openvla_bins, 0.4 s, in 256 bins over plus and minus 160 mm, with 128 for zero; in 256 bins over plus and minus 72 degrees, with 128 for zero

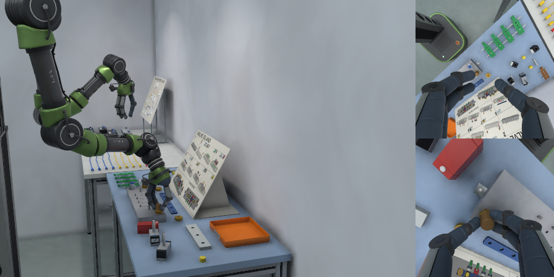R -181 252 1673, -3 97 23, -84 -15 52, 13, tips 0 -14 145, 12 16 146, -12 16 146. L -360 -108 1991, 0 98 21, 47 -19 86, 31, tips 0 25 146, 12 -23 146, -12 -23 147. Base. Camera 1453, 0 -98 -21

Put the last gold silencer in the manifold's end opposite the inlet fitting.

127 128 127 129 211 145 1 128 128 128 128 128 128 128 128 128 128 128 128 128 128 128 63 128 128 128 128 128 128 128 128 128 128 128 128
